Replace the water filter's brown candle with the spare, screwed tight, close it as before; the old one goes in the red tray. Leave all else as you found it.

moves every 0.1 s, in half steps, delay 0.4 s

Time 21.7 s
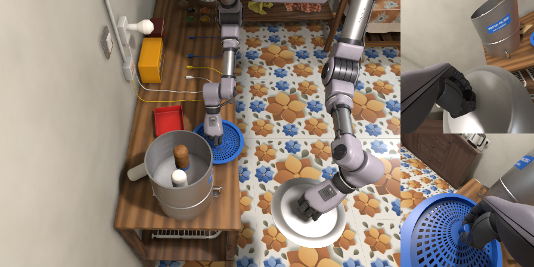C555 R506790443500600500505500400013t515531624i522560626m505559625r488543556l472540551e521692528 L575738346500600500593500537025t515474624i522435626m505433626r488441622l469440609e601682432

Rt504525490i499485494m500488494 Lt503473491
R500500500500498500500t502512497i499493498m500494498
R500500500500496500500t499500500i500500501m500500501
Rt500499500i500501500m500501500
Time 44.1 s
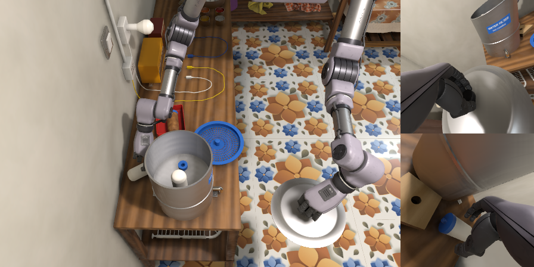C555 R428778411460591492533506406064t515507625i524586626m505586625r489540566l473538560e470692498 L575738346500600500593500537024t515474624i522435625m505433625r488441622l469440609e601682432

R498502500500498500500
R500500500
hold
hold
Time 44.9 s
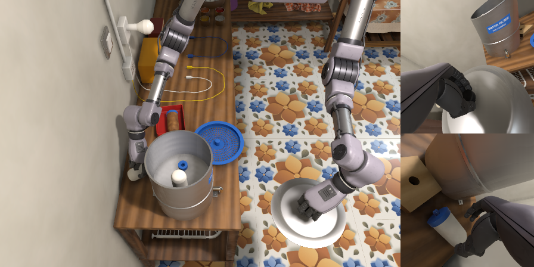C555 R425779406459590486550510414064t515507625i524586626m505586625r489540566l473538560e467690492 L575738346500600500593500537024t514474624i522435625m505433625r488441622l469440609e601682432

R488530495t500499500i500500499l500500501
R490522496502498500500t500497500r500500501l500500501
R494512498
R498502498500500500500i500499500
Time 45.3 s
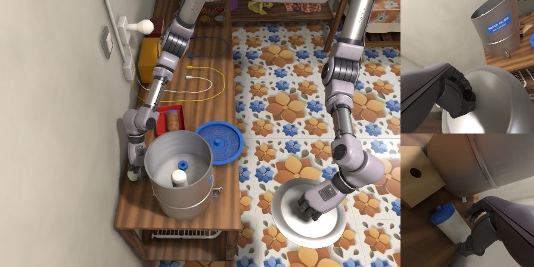C555 R422786405459590486550509414056t515513625i524584626m505583625r489540565l473538559e467690481 L575738346500600500593500537024t514474624i522435625m505433625r488441622l469440609e601682432

hold
hold
R500500500t500502500i500498500m500498500
Rt500505500i499495500m500495500
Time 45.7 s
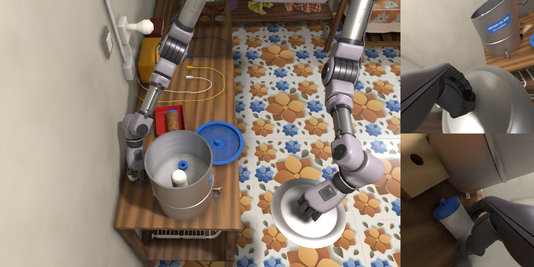C555 R421790405459590486551510414059t515510624i524584625m505584625r489540567l473538560e467688474 L575738346500600500593500537024t514474624i522435625m505433625r488441622l469440609e601682432

Rt500508500i499491500m500492500
Rt500510500i499490500m500490500
Rt500501500i500501500m500500499
Rt500504499i500501500m500500499r500500498l500500498
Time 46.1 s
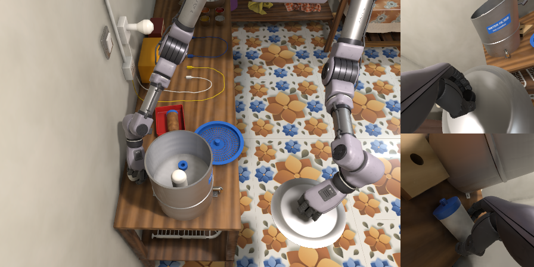C555 R421790405459590486550510414057t515511625i524583625m505583625r489540567l473538560e467688474 L575738346500600500593500537024t514474624i522435625m505433625r488441622l469440609e601682432

Rm500501499r500500497 Lt504471490i500513496
Rt500505499i500497500m500497500r500500497l500500497
Rm500496500r500500497
Rr500500497l500500498
Rl500501498
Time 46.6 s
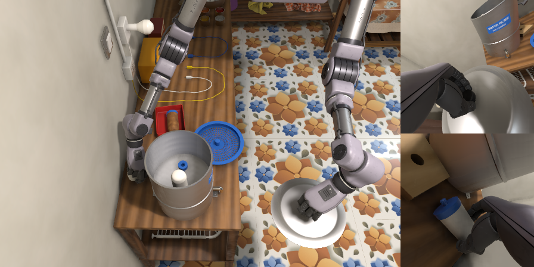C555 R421790405459590486550510414048t515515624i523578625m505579625r489540566l473538559e467688474 L575738346500600500593500537024t514474624i522435625m505433625r488441622l469440609e601682432

R500496498r500501498
R502474498500500496500
R506452498502500492500
R512440505505502484500
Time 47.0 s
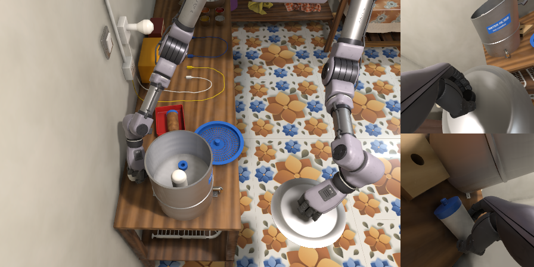C555 R421790405459590486550510414047t515515624i523578625m505578625r489540562l473538556e467688474 L575738346500600500593500537024t515474624i522435625m505433625r488441622l469440609e601682432

R521438511505502474500
R535452522507502472500
R547468530507502472500
R554480537505502474500
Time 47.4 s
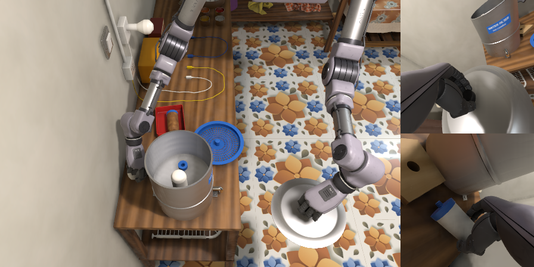C555 R422784405463592488551509414048t515515624i523578626m505578625r488541560l473538555e465689484 L575738346500600500593500537024t515474624i522435625m505433625r488441622l469440609e601682432

R552486537505500478500
R546496532505500484500
R541504526502500490500
R525506515
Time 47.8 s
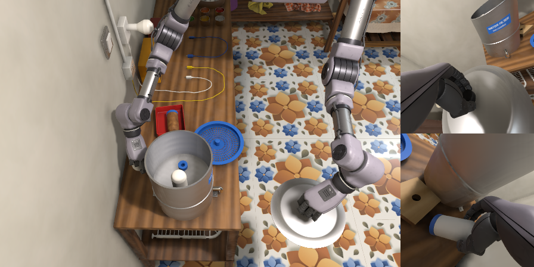C555 R431774410482598493550503414047t515515624i523577625m505578625r488541560l473538555e460686496 L575738346500600500593500537024t515474624i522435625m505433625r488441622l469440609e601682432

hold
hold
Rt502505500l500500499
R500498500
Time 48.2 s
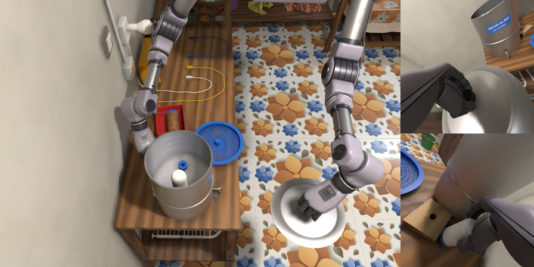C555 R441773417491599495550500414046t515516624i523576625m505578625r488541560l473538555e460686503 L575738346500600500593500537024t515474624i522435625m505433625r488441622l469440609e601682432

hold
R500500500
Rt499504500
R500498500
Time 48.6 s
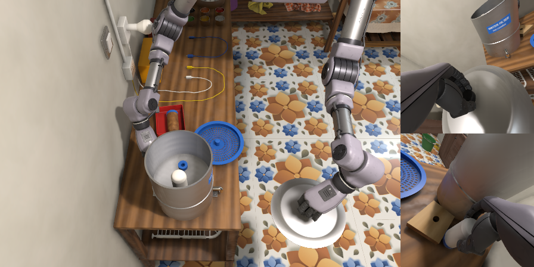C555 R441773417491600495550500414046t515516624i523576625m505578625r488541560l473538555e460686503 L575738346500600500593500537024t515474624i522435625m505433625r488441622l469440609e601682432

hold
hold
hold
hold
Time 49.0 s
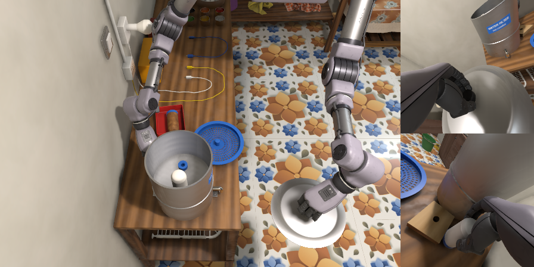C555 R441773417491600495550500414046t516516624i523577625m505578625r488541560l473538554e460686504 L575738346500600500593500537024t515474624i522435625m505433625r488441622l469440609e601682432

R500502498500498500500t501512498i500495499m500494498
R500502498500496500500t502522496i499490498m500489497
R498482498t502530492i499486497m500485495r500501498l500501499
R494456498502502500500m500485496r500501497l500501498
R476430493514498507500i499486498m500484496
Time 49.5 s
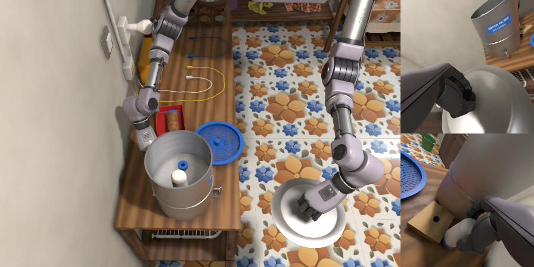C555 R441773417491599495551500414046t515516624i523576625m505578625r488541560l473538554e460686503 L575738346500600500593500537024t515474624i522435625m505433625r488441622l469440609e601682432

R457414488527490513500t502527494r500501498l500501498
R451394480533482518500t502524495i499488498m500486497r500501498
R457380480533476518500t502520496i499490498m500488497
R479372485527472513500t501515498i500493499m500491498
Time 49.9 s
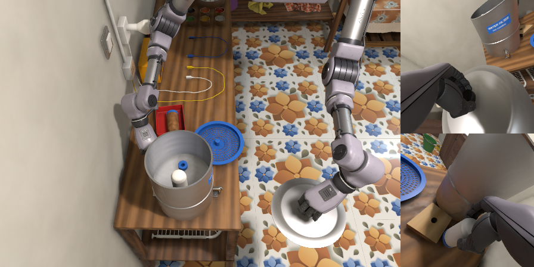C555 R439765417490599499552505415043t515518624i523575625m505578625r488542558l472539552e456683505 L575738347500600500593500537024t515474624i522435625m505433625r488441622l469440609e601682432

R501368486518468509500t501511498i500496499m500493498
R521370485510464504500t501509499i500497500m500494499
R537374484504460500500t501509499m500495499
R553380479498454492500t501512498i500495499m500492498
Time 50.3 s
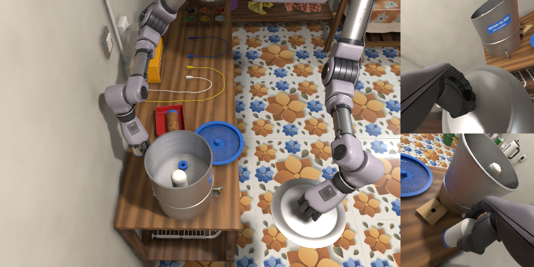C555 R431740414476595518563529428044t515517624i523575625m505577625r488543556l472540551e446675497 L575738346500600500593500537024t515474624i522435625m505433625r488441622l469440609e601682432

R565388475495448488500t501515498i500493499m500491498
R580406470493440482500
R594432467491434476500t501517497i500493499m500490498
R600482463491434470500
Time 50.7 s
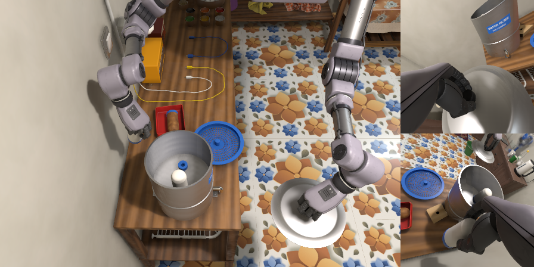C555 R438714410471595513581531451045t515516625i523576626m505577626r488543556l472540551e437664493 L575738346500600500593500537024t515474624i522435625m505433625r488441622l469440609e601682432

R598532463494438466500
R582578470498452468500t501516498
R559600479499466476500t501515498m500491498
R533590490499484488500t501514498i500494499
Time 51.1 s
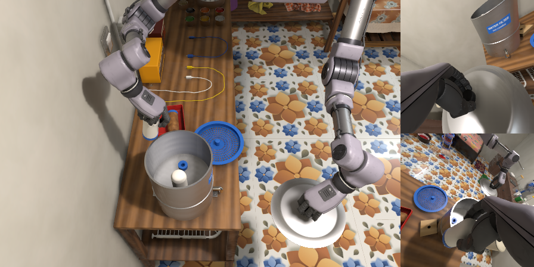C555 R457700403485599496599515492044t515517625i523575625m505577626r488543556l472540551e443670481 L575738346500600500593500537024t515474624i522435625m505433625r488441622l469440609e601682432

R514570495500494494500m500492498
R500536500t500513498i500495499
R498512500t500512498m500493498
R498500500498500502500
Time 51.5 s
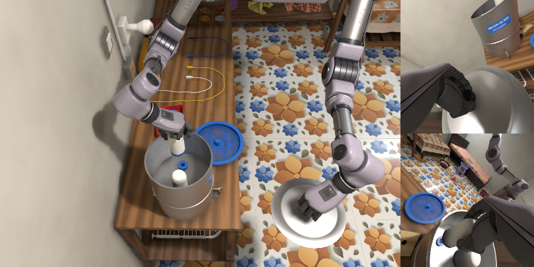C555 R471719398505600493598497518044t515517625i523575625m505577626r488543556l472540551e462684471 L575738346500600500593500537024t515474624i522435625m505433625r488441622l469440609e601682432

hold
Rt501514498m500492498
Rt501516497i500494499m500491497
R500502498t501517497
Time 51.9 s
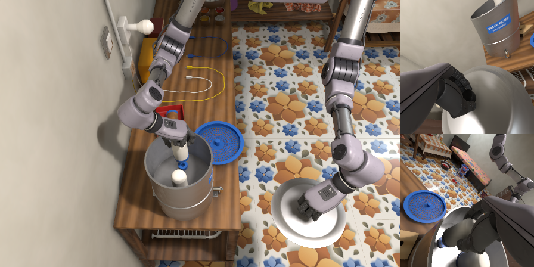C555 R471724398505600493598496519045t515516625i523575625m505577626r488543556l472540551e464685470 L575738346500600500593500537024t515474624i522435625m505433625r488441622l469440609e601682432

R500518500500500502500
R502534500498500502500i500493499 Lt505471490i500513497m499515494
R502542500498500502500t501518497m500490498
R500538500498500502500
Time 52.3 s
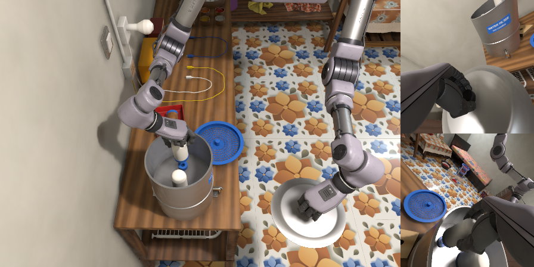C555 R471724398505600493598497519044t515517625i523575625m505577625r488543556l472540551e464685470 L575738346500600500593500537024t515474624i522435625m505433625r488441622l469440609e601682432

R500530500 Lt503473491i500514496
R502524500 Lt502475491i500513496m499514494
R500518500
R500512498t502516497 Lt502477492i500512496m499513494
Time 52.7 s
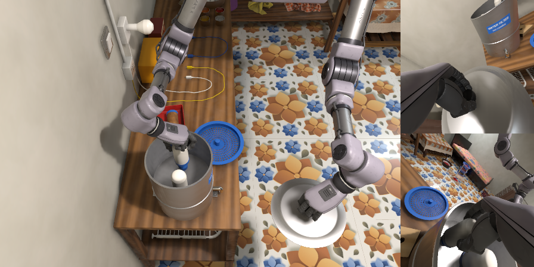C555 R471732398504600491598498519044t515517625i523575625m505577625r488543556l472540551e467687470 L575738346500600500593500537024t517473624i522434626m505433625r488441622l469440609e601682432

R500508500 Li500511497m499513495
R500502498 Lt501477493i500511497m499513495
Lt502475492i500512497m499513495
Rt501517497
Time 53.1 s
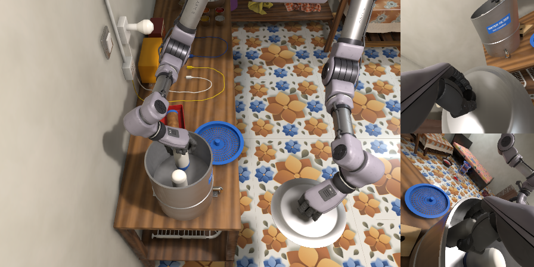C555 R472737398503600491598498519044t515517625i523575625m505577625r488543556l472540551e469688470 L575738346500600500593500537025t516474624i522434626m505433625r488441622l469440609e601682432

R500500498500504502500t500518497i500492499
R500500498500512502500 Lt502476493i500512497m499513495
R500500498500526500500 Lt502477493i500511497m499513495
R502502498500554500500
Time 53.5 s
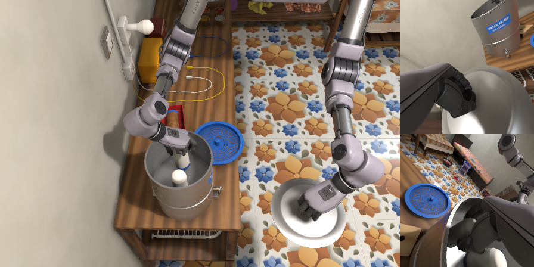C555 R472737398503600491598498519044t516517624i523575625m505577625r488543556l472540551e469688470 L575738346500600500593500537025t516474624i522434626m505433625r488441622l469440609e601682432

R502502498500582500500
R504502498498598502500 Lt501478493i500511497
R504504498498602502500
R502504496498604500500t501516497i500493499
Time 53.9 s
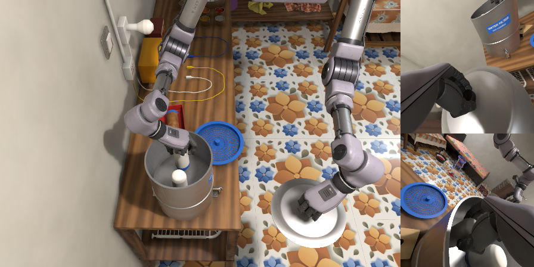C555 R472737398501600491600499498044t515517624i523575625m505577625r488543556l472540551e467689477 L575738346500600500593500537025t516474624i522434626m505433625r488441622l469440609e601682432

R502502496498604500500 Lt502479494i500511497m499512495
R500502496500606500500 Li500511497
R500502494500606500500 Li500510497m499512495
R500502494500608502500 Li500510497m499512495
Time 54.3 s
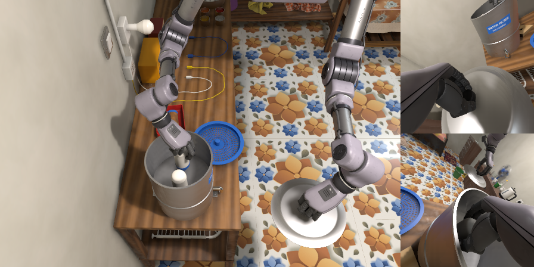C555 R473737398494600493573499431044t515517624i523575625m505577625r488543556l472540551e468691495 L575738346500600500593500537025t515474624i522434626m505433625r488441622l469440609e601682432

R498502496500606504500t500518497i500492499
R498502496500604502500 Lt502477493i500510497m499512495
R496502496500602502500 Li500511497
R496500498502590502500
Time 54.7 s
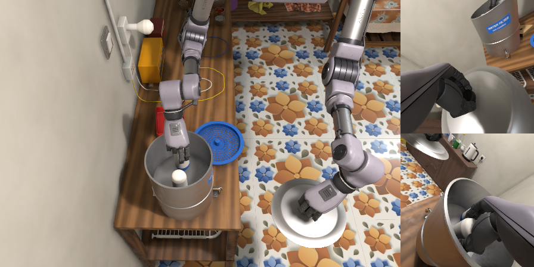C555 R473737397492600499503499400044t516517624i523575625m505577625r488543556l472540551e491699500 L575738346500600500593500537025t515474625i522435626m505433625r488441622l469440609e601682432

R498500500502570502500 Lt502476492i500511497m499513495
R498500500500540502500 Li500511497
Rt500517497i500493499 Li500511496
Rt500516497 Li500512496
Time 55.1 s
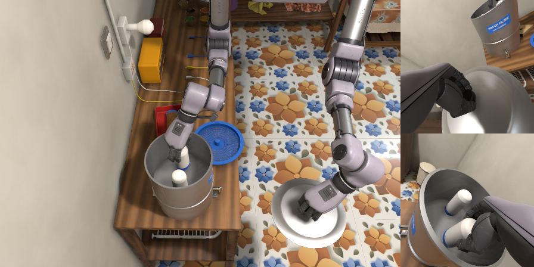C555 R473737396493600505436499423044t515517624i523575625m505577625r488543556l472540551e512701491 L575738346500600500593500537025t515474624i522435626m505433625r488441622l469440609e601682432

Ri500494499m500491497
Rt500515497i500494499 Lt503473490i500513496m499514494
R498498502i500494499m500491498 Lt503472490i500513496
R498496502502500500500t501516497i500493499m500490498 Li500514496
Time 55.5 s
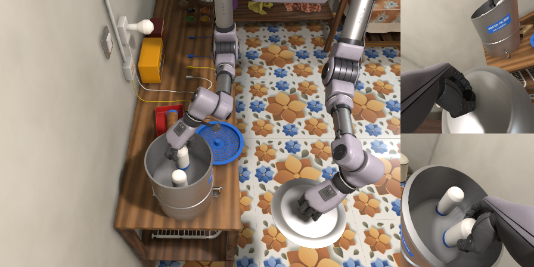C555 R473737396493600506424498435044t515517624i523575625m505577625r488543556l472540551e515700487 L575738346500600500593500537025t515474624i522435625m505433625r488441622l469440609e601682432

Rt501519497i500492499m500489498 Li500514496
Ri500491499m500488497
Ri500491499
Rt500518497i500492499m500489497
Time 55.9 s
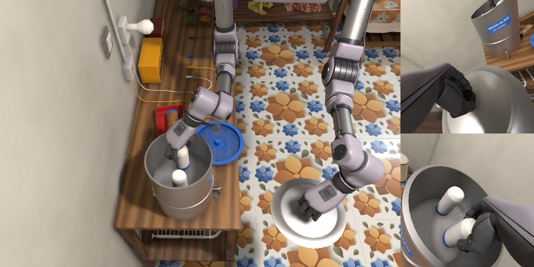C555 R473737396493600506424499435044t515517624i523576625m505577625r488543556l472540551e515700487 L575738346500600500593500537024t515473624i522435626m505433625r488441622l469440609e601682432

Rt500515498i500493499m500491498 Lt503474491i500513496
R498496502t500513498i500494499
R498494502t500512498m500492498
R498494502i500495499
Rt499511498i500495499
hold
Rt499513498i500494499m500491498
R500498500t500514497i500493499m500490497
Ri500493499
Ri500493499
Ri500493499
R500498500
hold
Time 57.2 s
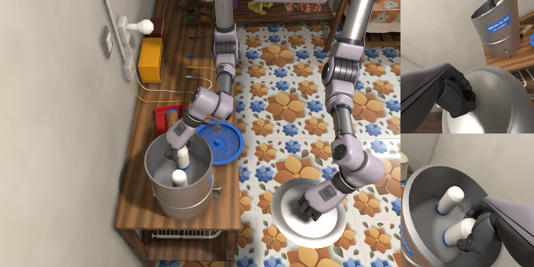C555 R473737396493600507424499435044t515517624i523576625m505578625r488543556l472540551e515700487 L575738346500600500593500537025t515473624i522434626m505433625r488441622l469440609e601682432

hold
hold
R500498500
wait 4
R498496502t500508499i500496500m500495499
R498492502498500500500t500501500i500499500m500499500
R494488502492500504500t500499500i500501500m500501500
R490484502486498507500
R486478499477498511500t499500500i500501500m500501500
R486476495471498511500t499501500i500502500m500502500
R493482484480498507500t499501500i500505500m500504500
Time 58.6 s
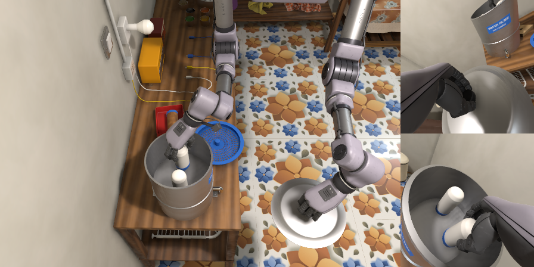C555 R473736396493600505424498435046t515516624i523576626m505578626r488543556l472540551e515700488 L575738346500600500593500537025t515473624i522434626m505433625r488441622l469440609e601682432

R499492470492500504500t499505499m500503500
R496494460t500508499
R488496459t502512500
R472496469t500515500
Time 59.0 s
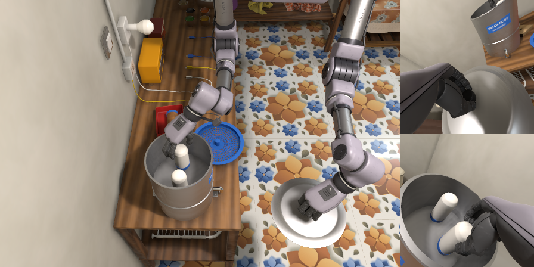C555 R471733395486598489425482436057t515507625i523578625m505579625r488543556l472540551e515701494 L575738347500600500593500537025t515473624i522434626m505433625r488441622l469440609e601682432

R461496478t497517499
R458498496t494518499
R457498510t493515499
R465498526t490506499
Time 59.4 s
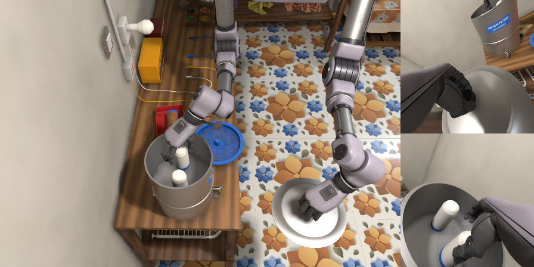C555 R470732388486598487425481437065t519502624i524581625m505582625r488543556l472540551e513701488 L576738346500600500593500537025t515473624i522434626m505433625r488441622l469440609e601682432

R478504537t489498500
R496508538t490493501
R508508534t492488501
R521508529t495485501
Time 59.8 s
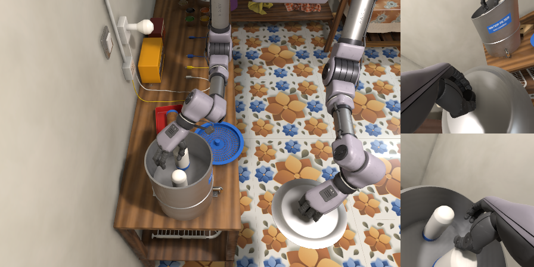C555 R462731387485598487425480437043t521524623i524582625m505582625r488543556l472540551e506701488 L575738346500600500593500537025t515473624i522434626m505433625r488441622l469440609e601682432

R527506521t499485501
R532506508t501484501
R534506498t503486501
R533506488t506490501
